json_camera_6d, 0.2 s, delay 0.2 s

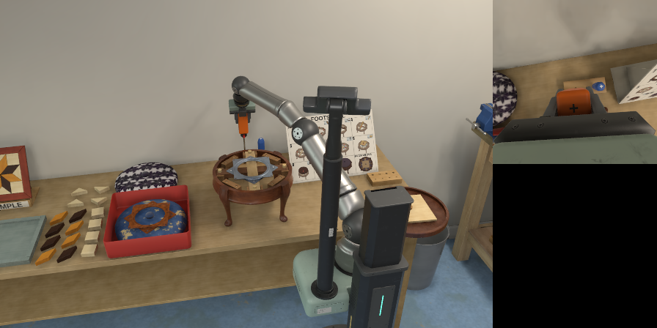R -16 -196 2035, 2 54 84, 100 -7 2, 42. Base. Camera 1224, -5 -84 -53
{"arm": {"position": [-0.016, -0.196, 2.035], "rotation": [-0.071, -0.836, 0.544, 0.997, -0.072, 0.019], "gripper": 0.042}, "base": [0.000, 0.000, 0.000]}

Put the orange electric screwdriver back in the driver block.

{"arm": {"position": [-0.019, -0.160, 2.077], "rotation": [-0.096, -0.833, 0.545, 0.995, -0.087, 0.043], "gripper": 0.032}, "base": [0.000, 0.000, 0.000]}
